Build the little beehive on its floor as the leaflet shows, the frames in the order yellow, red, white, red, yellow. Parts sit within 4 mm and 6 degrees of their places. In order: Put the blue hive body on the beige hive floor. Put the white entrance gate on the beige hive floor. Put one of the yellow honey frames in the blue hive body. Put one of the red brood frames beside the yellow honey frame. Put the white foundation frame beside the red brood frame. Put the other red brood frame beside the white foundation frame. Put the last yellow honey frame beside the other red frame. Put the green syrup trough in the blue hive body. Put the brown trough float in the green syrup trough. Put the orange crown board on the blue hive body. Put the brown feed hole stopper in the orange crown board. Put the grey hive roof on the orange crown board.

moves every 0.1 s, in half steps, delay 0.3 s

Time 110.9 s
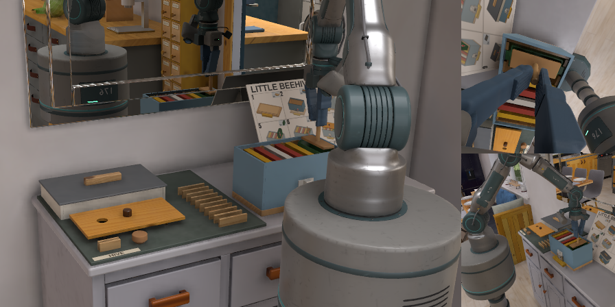C519 R567638704501600499550498414010e569514631

R499500496
R499504496
R499512496
R499520496
R499532496
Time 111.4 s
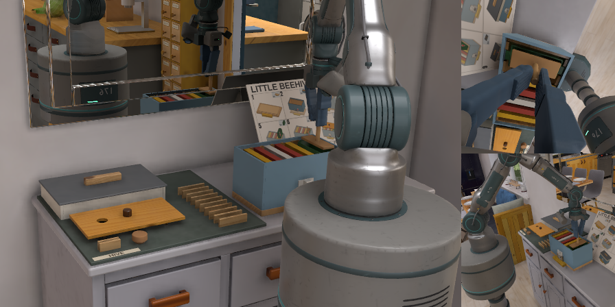C519 R567639704501600499550498414010e569514631

R499544498
R499556498
R501562496
R501560496
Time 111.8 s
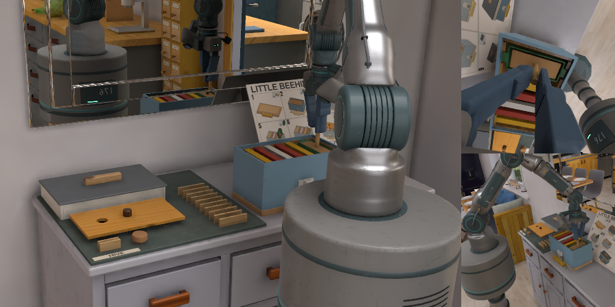C519 R567646704501600498550498414010e569517634

R501552496
R499540496
R499526496
hold
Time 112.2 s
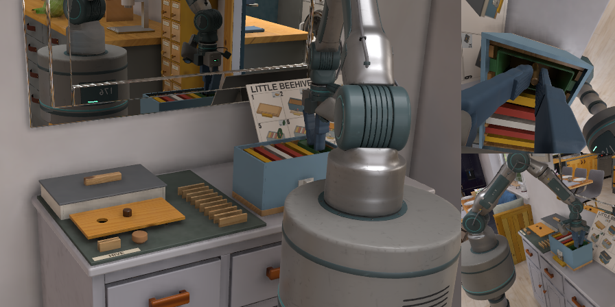C519 R567660703501600498550498414010e569523641

R499500498
hold
hold
R499500498500500500510
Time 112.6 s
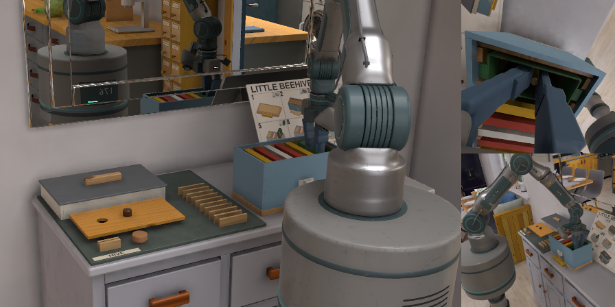C519 R567662703501600498550498414010e569525642

R499500498500500500508
hold
R499498498
R499484496
R501462496
R493440492
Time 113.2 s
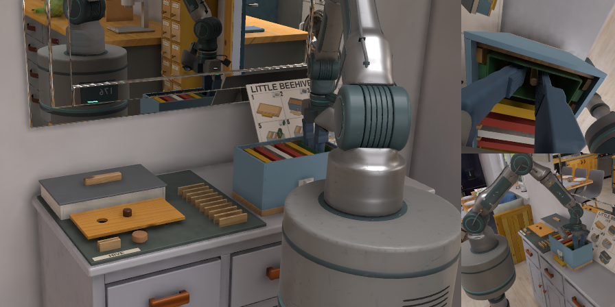C519 R567662704501600498550498414018e569525643

R481424487
R456432474
R426460458498498499500
R404484446
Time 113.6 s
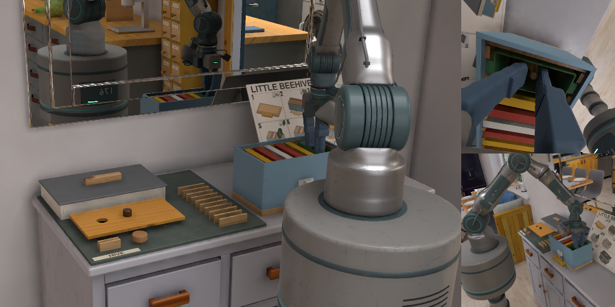C519 R566652702501600499550498414018e568519637

R397494444498500499500
R399494443
R401494442498500501500
R401496442
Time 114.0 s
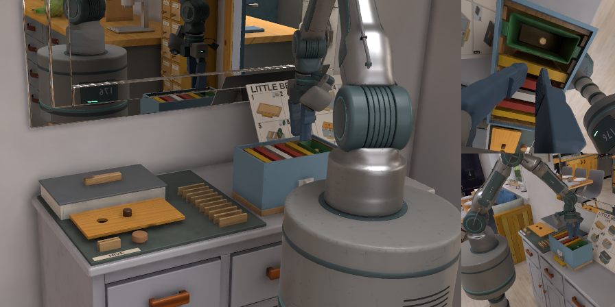C519 R551647695502600498551497414018e559514630

R399498443496500501500
R399498443
R400496445498500501500
R399496443498500501513
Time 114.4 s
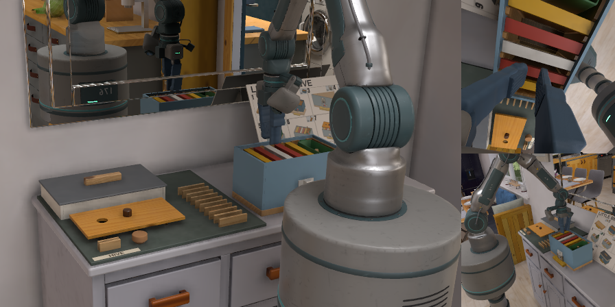C519 R531646683503600497551496414018e549512624

R399498443
R400500445496500501500
R400502445
R400504445498500501500
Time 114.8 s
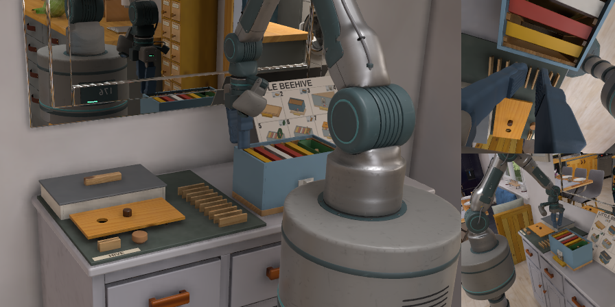C519 R510646672504600496551494414019e538511619

R401506444498500501500
R401510444
R402514446496500501500
R402520446
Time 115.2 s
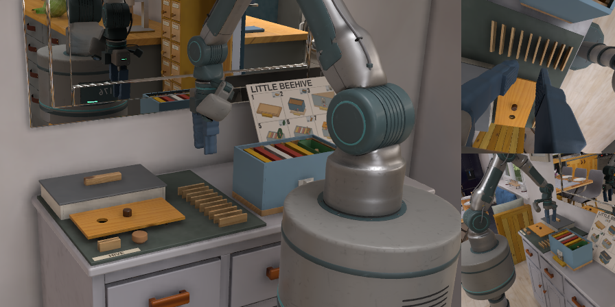C519 R486647659505600495551493414031e527514614

R405526448
R409536448
R413546453498500501500
R425562458
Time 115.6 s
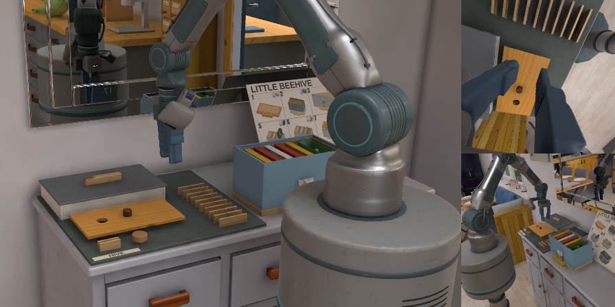C519 R468651650506600493551491414031e515520611

R440576466
R462574478499500502500
R483558491
R497536497
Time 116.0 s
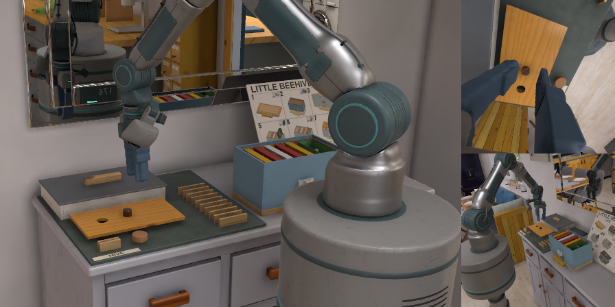C519 R449664639507599492550490414031e502532609

R502514499
hold
hold
R502498499
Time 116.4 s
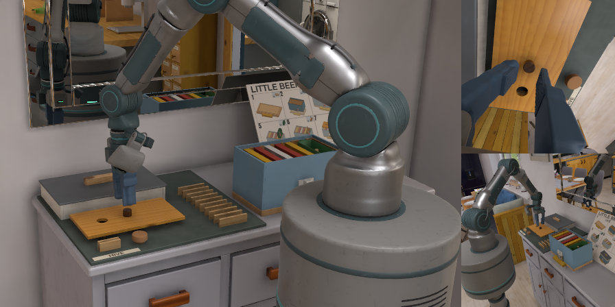C519 R447673638507599492551490414031e497538611

hold
R504498501
hold
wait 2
R504516499
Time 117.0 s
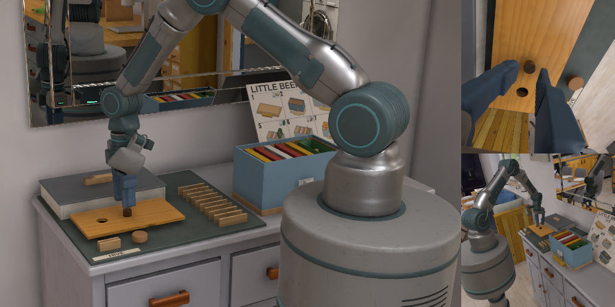C519 R447673638506599492551490414031e498538611

R504534501
R503538503
R499524504
R502510501
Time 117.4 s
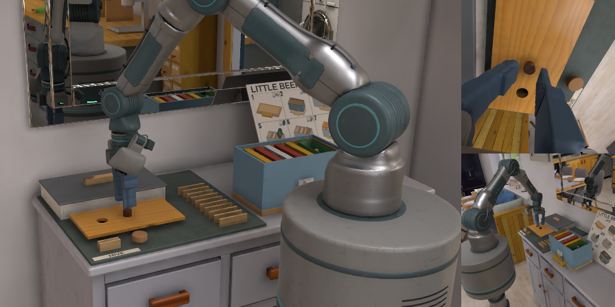C519 R447676638506599492551490414031e496541612

R504502499501500502500
hold
R502496499500500500481
hold
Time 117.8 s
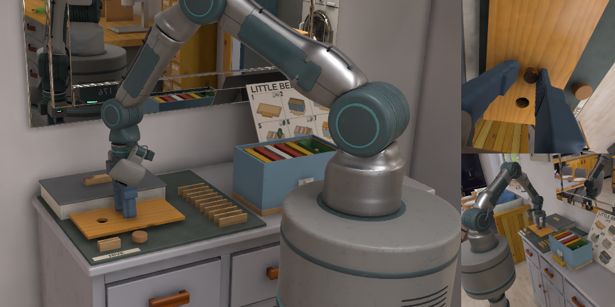C519 R447681639506599492551490414031e495543613

hold
hold
hold
hold
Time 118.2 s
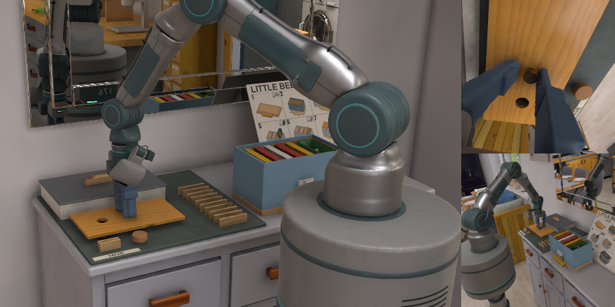C519 R447681639506599492551490414021e495543613

R502494499
R502480499
R502462499
R502452499
R504456499
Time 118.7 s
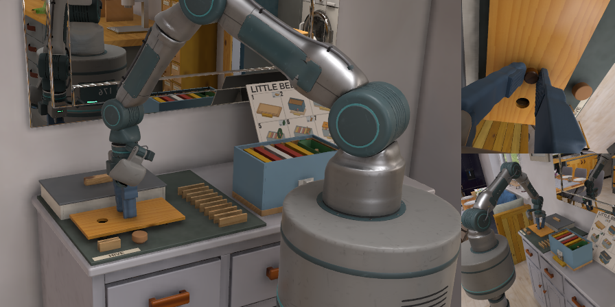C519 R447680639506599492551490414021e496543612

R502472499
hold
hold
R504474501
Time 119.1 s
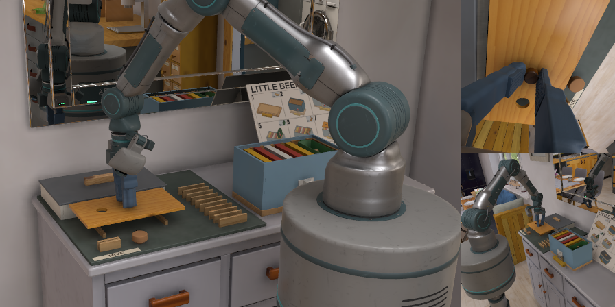C519 R447672639506599492551490414021e498537611

R510450505
R527424515
R547414523
R567418536
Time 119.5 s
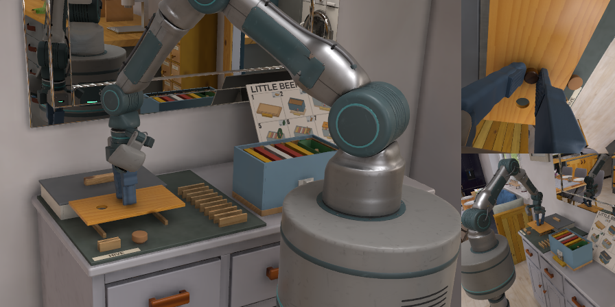C519 R447668640506600492551490414021e500534610

R582434544
R594452549
R597464550
R599474551
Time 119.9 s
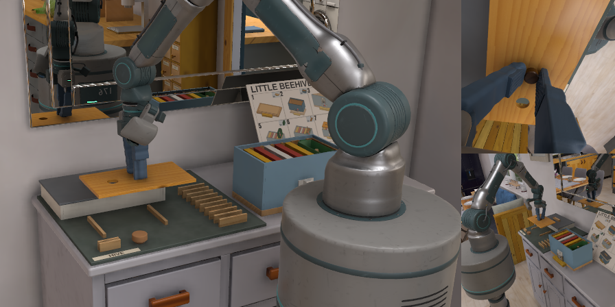C519 R460652646505600492551490414021e512522610

R602480553
R602486555
R602490555
R602494555
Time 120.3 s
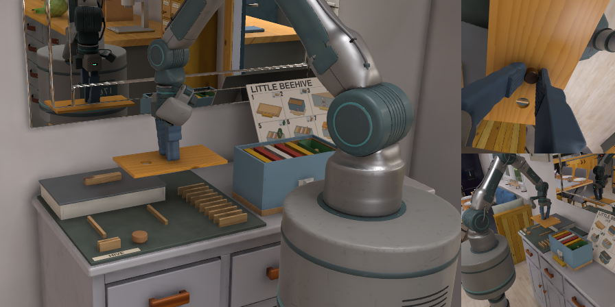C519 R479647657505600492551490414021e524516614

R602496555
R602496555
R602496555
R602496555
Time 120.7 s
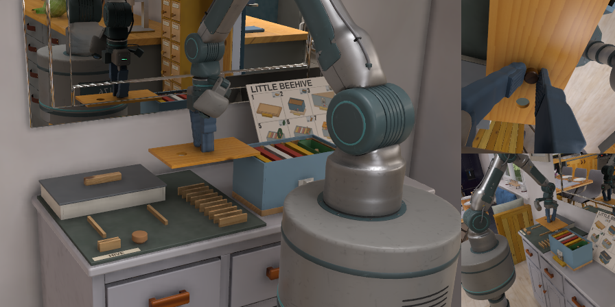C519 R500646668505599491551490414021e535513619

R602498553
R600498555501502498500
R600500555
R598500554
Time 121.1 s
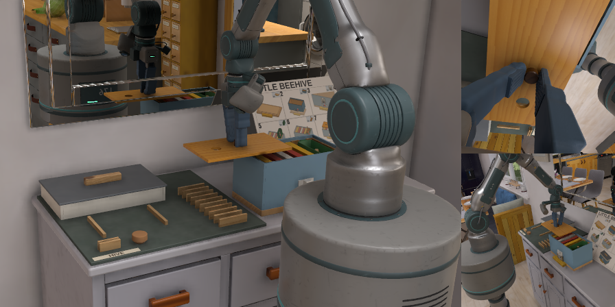C519 R521645680505599491551490415021e545513625

R590502548
R569506535
R546508521
R520504511
